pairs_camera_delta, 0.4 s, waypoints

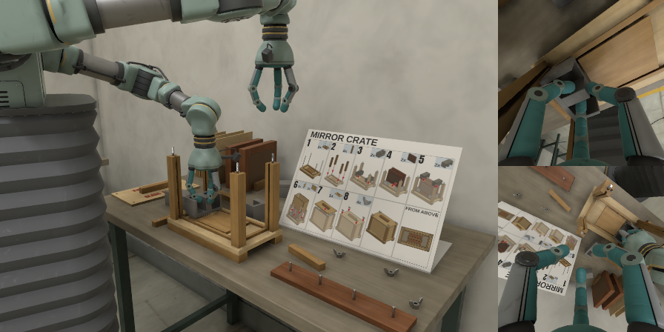R 61 -146 923, 1 96 26, -72 -18 67, 41, tips 0 -28 146, 25 14 146, -25 14 147. L -122 90 1093, 0 96 26, 70 19 -69, 21, tips 0 17 146, 17 -9 146, -16 -9 146. Base. Camera 1261, -1 -97 -26

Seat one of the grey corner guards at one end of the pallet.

R: position x=+0 y=+0 z=+0 rotation rx=-0.1 ry=+0.0 rz=+0.0 thumb thumb_x=+0 thumb_y=+0 thumb_z=+0 index index_x=+0 index_y=+0 index_z=+0 middle middle_x=+0 middle_y=+0 middle_z=+0 | L: position x=+2 y=-3 z=-7 rotation rx=+0.0 ry=-1.0 rz=-0.2 grip=-17 thumb thumb_x=+0 thumb_y=-13 thumb_z=-6 index index_x=-16 index_y=+9 index_z=-9 middle middle_x=+16 middle_y=+9 middle_z=-9 | base forward=+0 left=+0 turn_left=+0.0
